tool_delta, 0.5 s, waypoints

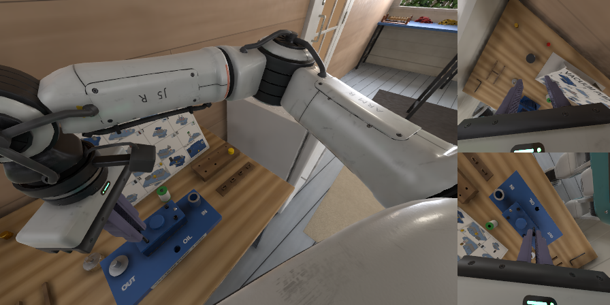R -177 331 112, 0 100 0, -1 0 -100, 9. L -454 224 226, 0 100 0, -1 0 100, 54. Base. Camera 1312, 0 72 70, 100 0 0

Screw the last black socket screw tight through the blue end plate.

R500500512500500500492 B500500500
